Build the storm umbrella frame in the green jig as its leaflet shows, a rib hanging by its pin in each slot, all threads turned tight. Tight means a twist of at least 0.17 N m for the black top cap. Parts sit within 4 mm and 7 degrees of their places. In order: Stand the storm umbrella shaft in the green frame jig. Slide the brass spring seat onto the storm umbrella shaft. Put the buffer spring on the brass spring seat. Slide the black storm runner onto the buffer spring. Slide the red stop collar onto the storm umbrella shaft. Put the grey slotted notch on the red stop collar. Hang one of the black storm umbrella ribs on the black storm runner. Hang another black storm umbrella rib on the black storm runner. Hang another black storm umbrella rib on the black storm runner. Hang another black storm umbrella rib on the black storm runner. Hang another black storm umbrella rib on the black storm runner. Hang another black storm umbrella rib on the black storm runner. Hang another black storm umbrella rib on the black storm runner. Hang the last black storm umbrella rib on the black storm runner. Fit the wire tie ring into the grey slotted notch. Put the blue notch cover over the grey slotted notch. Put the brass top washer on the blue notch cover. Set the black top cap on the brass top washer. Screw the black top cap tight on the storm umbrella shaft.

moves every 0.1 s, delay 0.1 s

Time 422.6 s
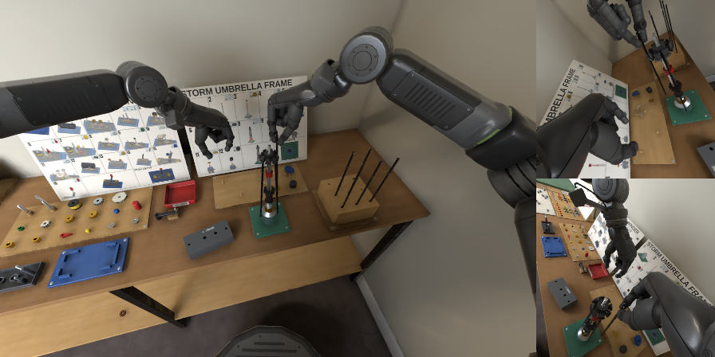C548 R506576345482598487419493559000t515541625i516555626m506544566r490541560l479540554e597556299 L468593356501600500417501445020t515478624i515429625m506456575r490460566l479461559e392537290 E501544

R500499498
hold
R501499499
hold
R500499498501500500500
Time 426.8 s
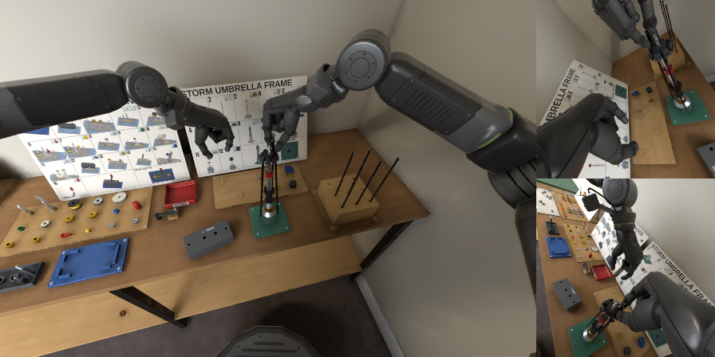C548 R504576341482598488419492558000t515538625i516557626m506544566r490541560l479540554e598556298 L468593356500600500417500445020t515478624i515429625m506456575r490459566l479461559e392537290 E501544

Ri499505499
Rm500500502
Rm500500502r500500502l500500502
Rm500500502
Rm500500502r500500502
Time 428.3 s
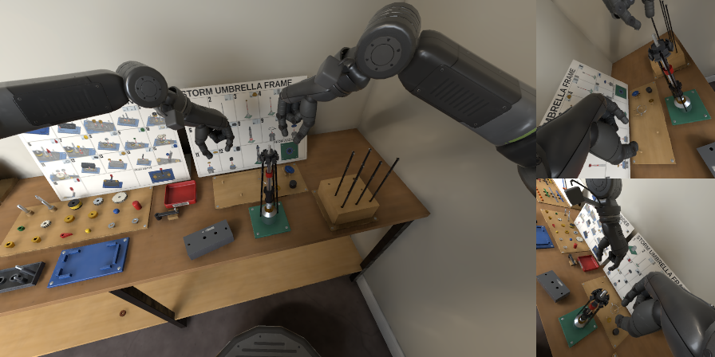C548 R516571343492600498432496573006t515531625i515563625m506543574r490540566l479539560e605549294 L468593356501600500417501445020t515478624i515429625m506456575r490459566l479461559e392537290 E501544

R534505502506517490500
R534506502506517490500
R535505502506517490500
R534506502506516490500
R534506502506516490500
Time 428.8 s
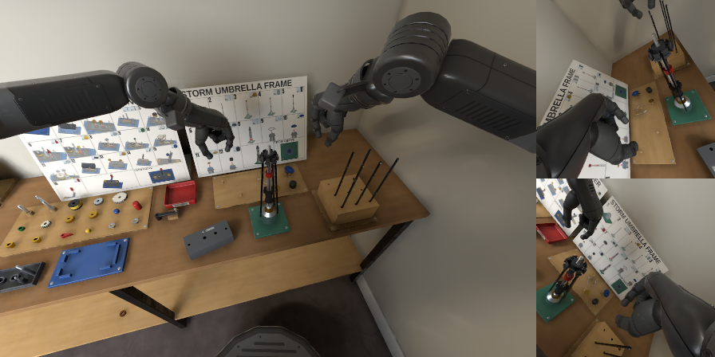C548 R534574345510599508455497589006t515531625i515563625m506543574r490540566l479539560e612546288 L468594356500600500417500445020t515478624i515429625m506456575r490460566l479461559e392537290 E501544

R533507503506516490500
R529508502505515491500e505497495
R524509502504512493500
R517508501503509495500
R510508500502505497500
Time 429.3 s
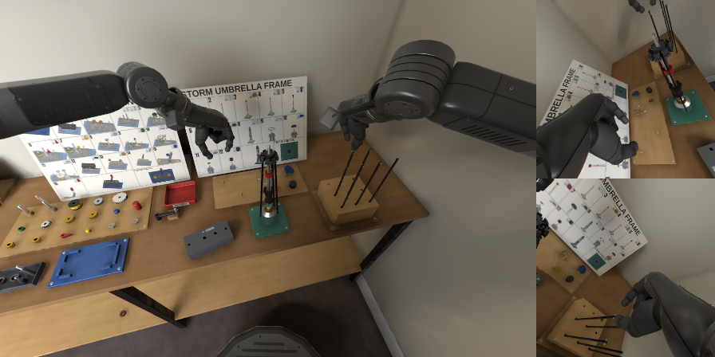C548 R549579347526596513478493597006t515531625i515563625m506543574r490540566l479539560e614546286 L468594356500600500417500445020t515478624i515429625m506456575r490459566l479461559e392537290 E501544

R504505499501502498500
hold
hold
R500499499
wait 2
R500502500
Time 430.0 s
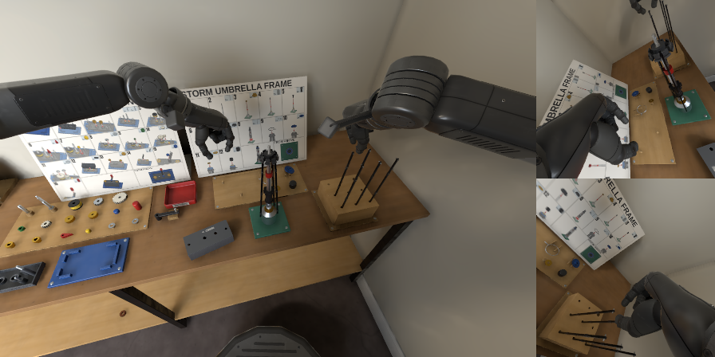C548 R551581347529595513481493598006t515531625i515563625m506543574r490540566l479539560e614547285 L468594356500600500417500445020t515478624i515429625m506456575r490459566l479461559e392537290 E501544

R500506500
R500515500
R499521500
R499520500
R500514501
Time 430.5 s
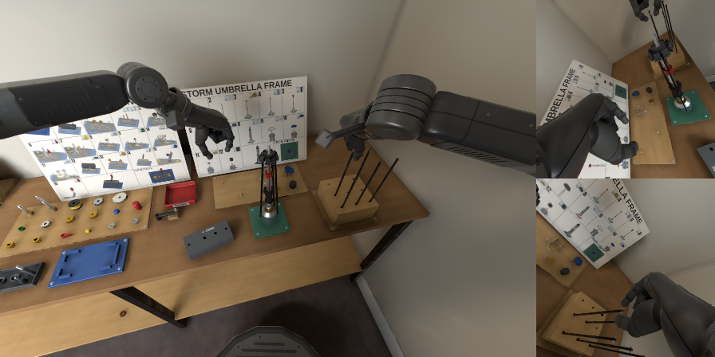C548 R551588348529595513481493598006t515531625i515563625m506543574r490540566l479539560e615550286 L468594356500600500417500445020t515478624i515429625m506456575r490459566l479461559e392537290 E501544

R500507501500500500500
R500503500
hold
Rt500504499i500498500
Rt500507499i500496500
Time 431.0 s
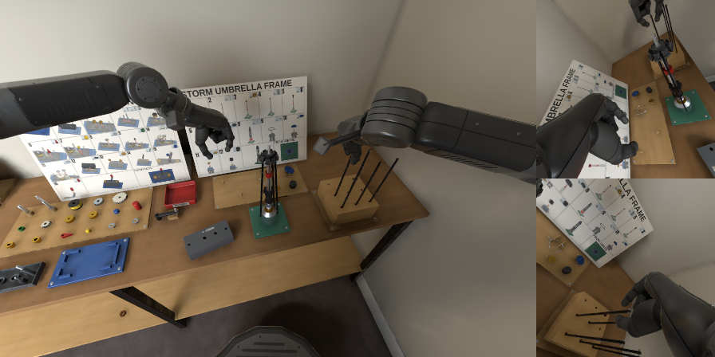C548 R551590348529595512481493598004t515533624i515562625m506543574r490540566l479539560e614551286 L468594356500600500417500445020t515478624i515429625m506456575r490460566l479461559e392537290 E501544

hold
Rt500504500i500495500
Rt500503500i500495500
Rt500503500
Rt500503500i501495500
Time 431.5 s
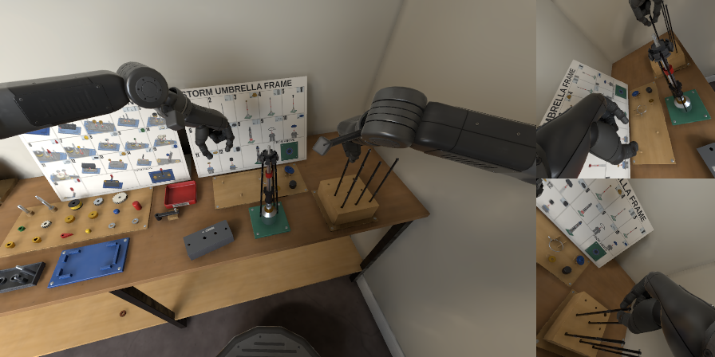C548 R551590348529595512481493598000t515539624i516556626m506543574r490540566l479539560e614551286 L468594356500600500417500445020t515478624i515429625m506456575r490459566l479461559e392537290 E501544

Rt501500500i500498500
Rt501504499i501494498m500500499r500501498l500501498
Rt501505498m500500497r500500497l501500497
Rt500507498i501494498
Rm500500497r500500497l500500497
Rm500500497r500500497
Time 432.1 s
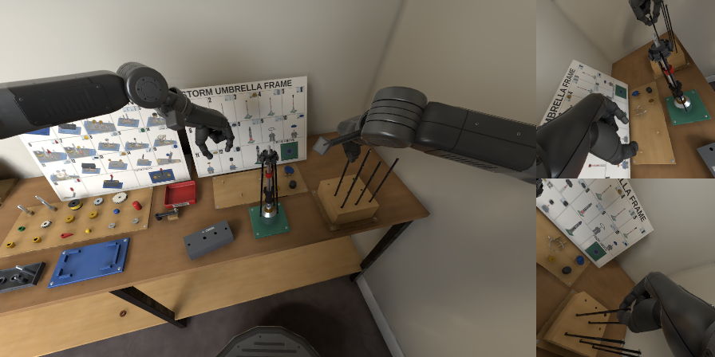C548 R551590348529595512481493598000t515540624i516554626m506543571r490540564l479539557e614551286 L468594356500600500417500445020t515478624i515429625m506456575r490460566l479461559e392537290 E501544

Rm500500497r500500497l500501498
Rm500500497r500501498l500501498
hold
R500495499
R500490499t501506498r500501499
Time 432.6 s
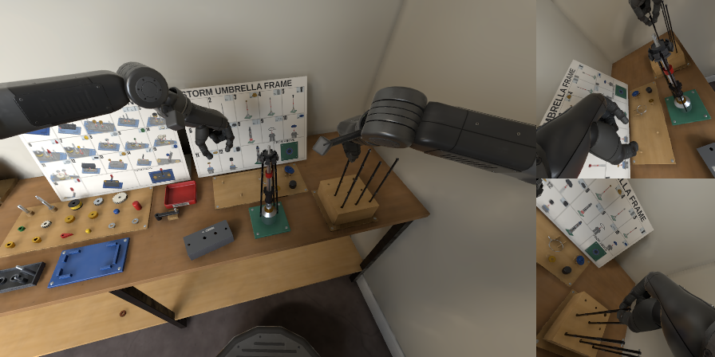C548 R551590348529595512481493598000t515540624i516554626m507544567r490541560l478540554e614551286 L468594356500600500417500445020t515478624i515429625m506456575r490459566l479461559e392537290 E501544

R500480499
R500470499e498485501
R499462499e497479501
R498462498
R493469495500497500500
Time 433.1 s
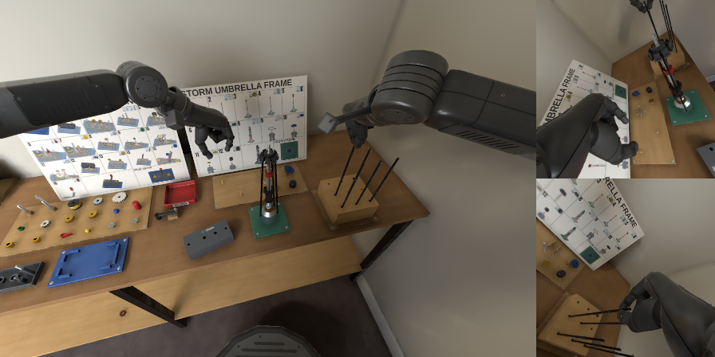C548 R551576348529595513481493598000t515540624i516554626m507544567r490542559l478540554e613544286 L468593356500600500417500445020t515478624i515429625m506456575r490459566l479461559e392537290 E501544

R485481491499494501500
R475492486499490501500
R464498482499487501500
R456502478499484502500
R453504476499482502500
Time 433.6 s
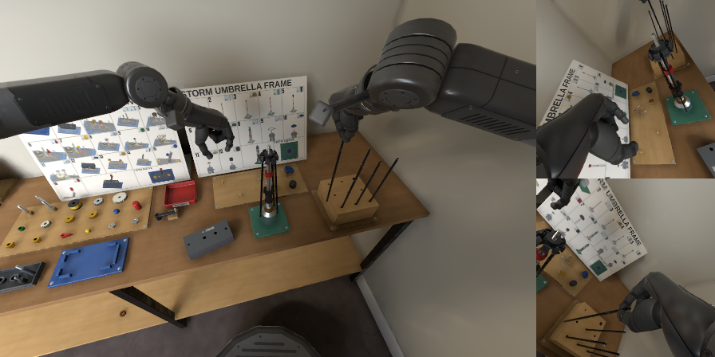C548 R537572341525596516463494593000t515540624i516554626m507544567r490542559l478540554e609542290 L468594356500600500417500445020t515478624i515429625m506456575r490459566l479461559e392537290 E501544

R452504474498481502500e482500514
R451504474498481503500e480498514
R451504475498482503500
R451504477498482503500
R454504483499482502500
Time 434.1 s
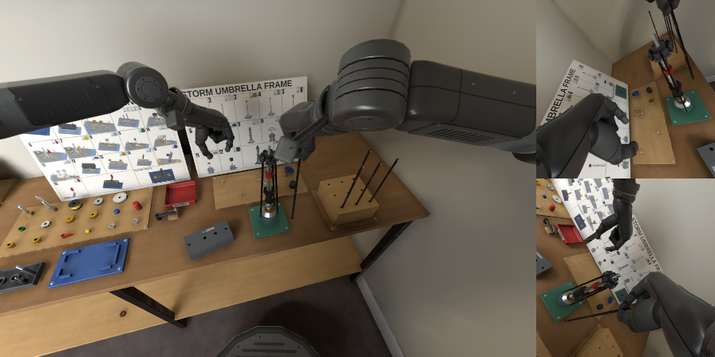C548 R512575330515597520436495577000t515540624i516554626m507544567r490542559l478540554e598542298 L468594356500600500417500445020t515478624i515429625m506456575r490459566l479461559e392537290 E501544

R459503491499483502500
R470502500499486502500
R480502507499488502500
R490501510499491502500
R497500509500495502500
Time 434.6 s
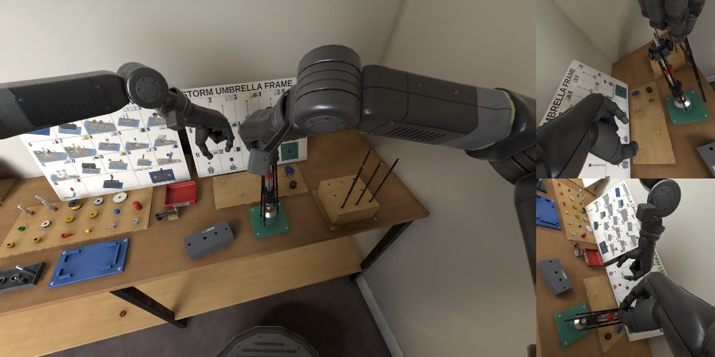C548 R497576330508598521420494560000t515540624i516554626m507544567r490542559l478540554e591546302 L468594356501600500417500445020t515478624i515429625m506456575r490459566l479461559e392537290 E501544

R500499506500498501500
hold
hold
R501499499
hold
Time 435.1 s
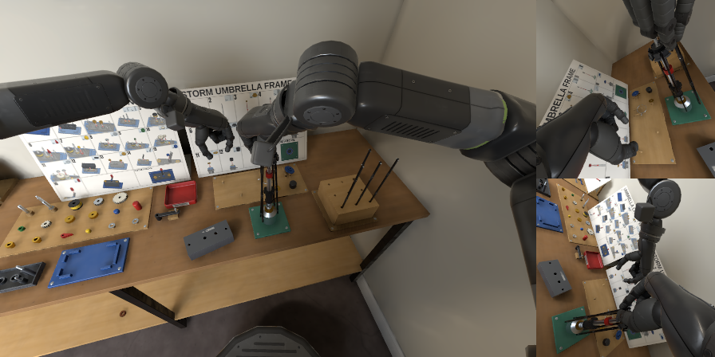C548 R497576332507598521419494558000t515540624i516554626m507544567r490542559l478540554e591546302 L468594356501600500417501445020t515478624i515429625m506456575r490459566l479461559e392537290 E501544

hold
R502499500500500502500
R503499501500500503500
R505499502500500504500
R506499503500500504500
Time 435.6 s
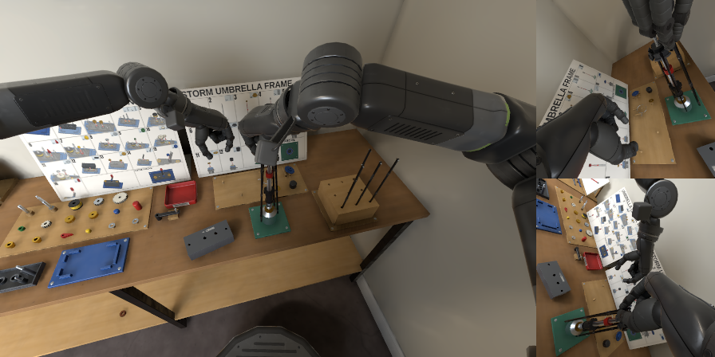C548 R498576333503598520419490558000t515540624i516554626m507544567r490542559l478540554e593548301 L468594356501600500417501445020t515478624i515429625m506456575r490460566l479461559e392537290 E501544

R505499503500500503500
R503499502
R501499501
R500499501
R499499501
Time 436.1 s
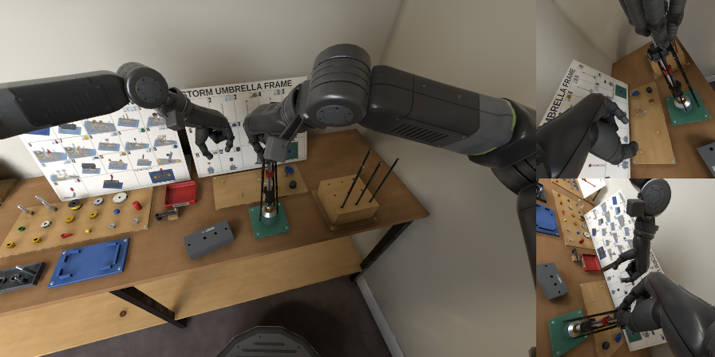C548 R499576334501598520419489558000t515540624i516554626m507544567r490542559l478540554e594549301 L468594356501600500417501445020t515478624i515429625m506456575r490459566l479461559e392537290 E501544

R499499501
R501499501
R503498501
R504498501
R504499500
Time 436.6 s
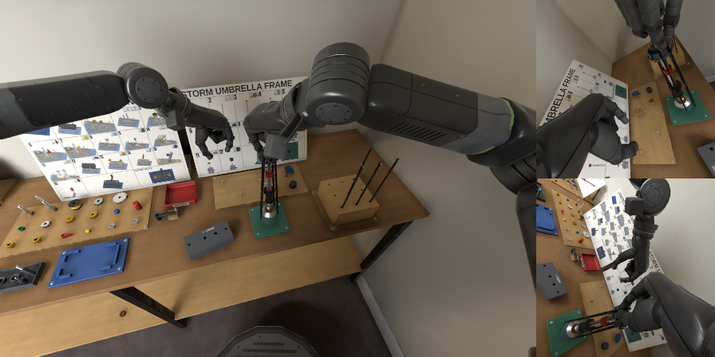C548 R499576335501598520419489558000t515540624i516554626m507544567r490542559l478540554e594549300 L468594356501600500417500445020t515478624i515429625m506456575r490460566l479461559e392537290 E501544

hold
R501499499
hold
hold
hold
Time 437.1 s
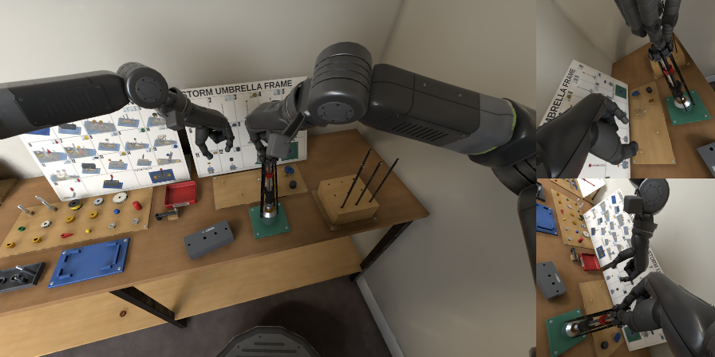C548 R499576335501598520419489558000t515540624i516554626m507544567r490542559l478540554e595549300 L468594356501600500417501445020t515478624i515429625m506456575r490459566l479461559e392537290 E501544

Rt500503499i500497499
Rt501500500i500499500
Rt500499500i500501500
Rt500498500i500502500
Rt500498500i500502500
